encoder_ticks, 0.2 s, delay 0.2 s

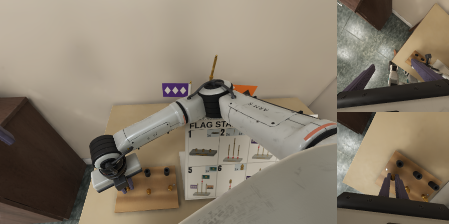R joints 70 12 -99 98 -111 80 89, 360 11 36, 0 0 -100, 0 -100 0, 15. L joints 126 50 -102 109 -63 97 -102, 399 222 371, 1 -1 -100, 35 -94 1, 128. Torso joints 393. Base. Head -28 46. Camera 141 -38 603, 61 -33 -72, -47 -88 0
2849,2180,923,3163,783,2963,3065,15,3483,2616,885,3285,1327,3155,892,128,393,0,0,2048,1729,2572

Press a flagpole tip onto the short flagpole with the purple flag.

2926,2268,983,3243,866,3022,3005,0,3483,2615,885,3284,1327,3155,892,128,393,0,0,2048,1730,2572
